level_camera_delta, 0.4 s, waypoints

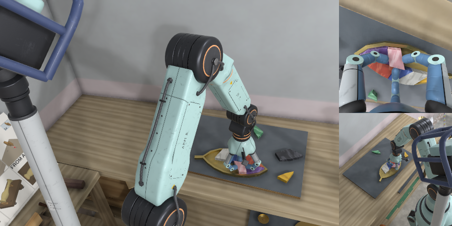R 148 867 742, 0 100 0, -84 0 55, 31, tips 0 -25 132, 21 12 133, -18 11 132. Base. Camera 900, -8 62 78, 99 13 0

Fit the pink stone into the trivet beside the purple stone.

R500500500500500500508t500496500i503502500m497502500 B500500500
